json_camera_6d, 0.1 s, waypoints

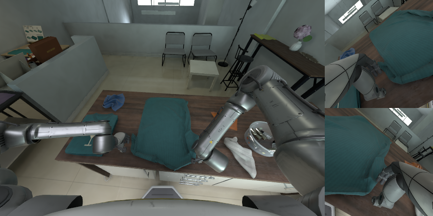R 219 298 673, 0 75 66, 9 -66 75, 45, tips 14 20 134, 25 81 136, 6 81 135, -11 82 131. L -238 244 691, -1 75 66, -8 66 -75, 45, tips 14 -20 134, 25 -81 135, 7 -81 135, -11 -82 131. Base. Head 0 49. Camera 1634, 0 -66 -75
{"right": {"position": [0.219, 0.298, 0.673], "rotation": [-0.996, -0.058, 0.073, 0.094, -0.657, 0.748], "gripper": 0.045, "thumb": [0.014, 0.020, 0.134], "index": [0.025, 0.081, 0.136], "middle": [0.006, 0.081, 0.135], "ring": [-0.011, 0.082, 0.131]}, "left": {"position": [-0.238, 0.244, 0.691], "rotation": [0.996, 0.065, -0.055, -0.084, 0.656, -0.750], "gripper": 0.045, "thumb": [0.014, -0.020, 0.134], "index": [0.025, -0.081, 0.135], "middle": [0.007, -0.081, 0.135], "ring": [-0.011, -0.082, 0.131]}, "base": [0.000, 0.000, 0.000], "head": [0.001, 0.849]}

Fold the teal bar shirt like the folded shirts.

{"right": {"position": [0.235, 0.253, 0.708], "rotation": [-0.977, -0.153, 0.148, 0.213, -0.686, 0.695], "gripper": 0.034, "thumb": [0.014, 0.026, 0.134], "index": [0.025, 0.077, 0.135], "middle": [0.006, 0.079, 0.135], "ring": [-0.011, 0.080, 0.131]}, "left": {"position": [-0.235, 0.215, 0.724], "rotation": [1.000, 0.017, -0.011, -0.020, 0.701, -0.712], "gripper": 0.036, "thumb": [0.014, -0.024, 0.134], "index": [0.025, -0.079, 0.135], "middle": [0.007, -0.077, 0.135], "ring": [-0.011, -0.077, 0.131]}, "base": [0.001, 0.000, 0.000], "head": [0.014, 0.841]}
